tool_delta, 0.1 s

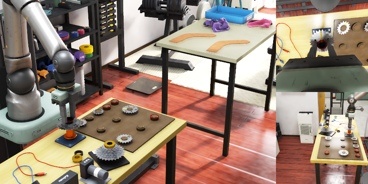R -269 806 1461, 0 100 0, 57 0 82, 35. Camera 900, -1 43 90, 100 1 0

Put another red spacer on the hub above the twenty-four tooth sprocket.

R500500505500500500490
